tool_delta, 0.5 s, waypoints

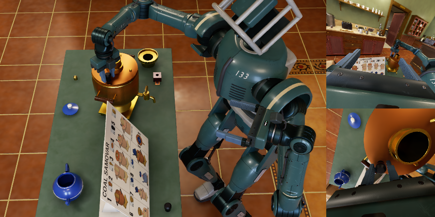R -223 1186 1174, 0 100 1, 72 -1 70, 33. L 182 905 730, -91 7 41, 41 -3 91, 110. Base. Camera 1462, 0 76 65, 100 0 0

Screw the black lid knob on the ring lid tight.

R500500500500500370500 L500500500 B500500500
